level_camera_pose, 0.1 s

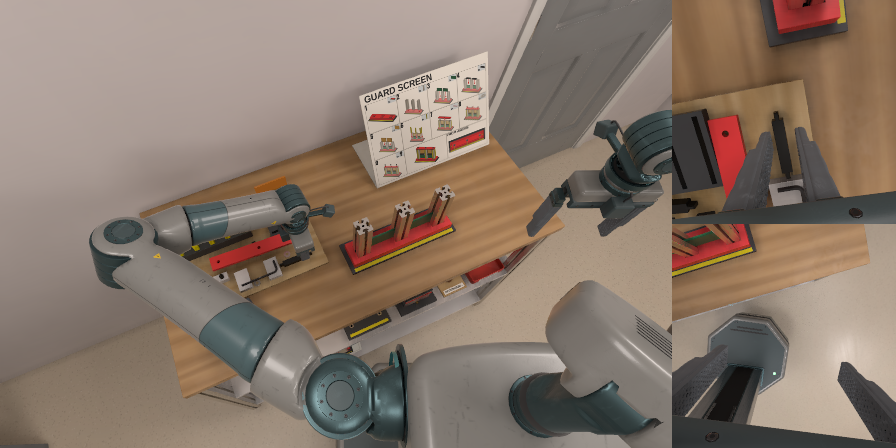R 434 706 352, 0 100 0, 100 0 -1, 128. L -121 1016 449, 0 100 1, 36 0 -93, 27. Base. Camera 1084, -3 89 46, 100 3 0
R609676338500600500600500499128 L470754362500600501536500407027 B500500500

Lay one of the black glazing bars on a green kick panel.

L466759362500600500539500408027
